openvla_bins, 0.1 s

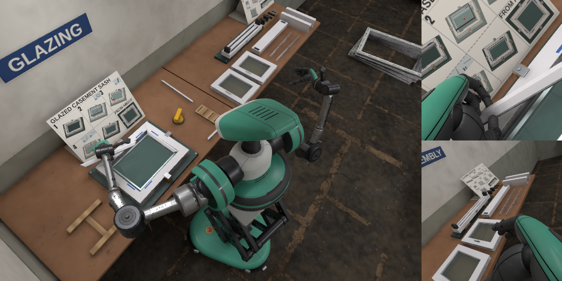R 429 -329 1385, -80 -5 60, 43 -75 51, 96, tips 15 -12 123, 21 106 124, 4 106 125, -13 107 122, -28 104 102. L -491 73 1310, -6 56 83, 57 70 -43, 4, tips 18 -33 106, 19 -60 107, 6 -45 63, -10 -43 56, -22 -42 51. Base. Camera 1263, 5 -54 -84

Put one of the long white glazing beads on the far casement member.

128 128 128 128 128 128 255 128 128 128 128 128 128 128 128 128 128 128 128 128 128 128 139 125 132 129 121 118 0 128 128 128 128 128 128 128 128 128 128 128 128 128 128 128 128 128 128
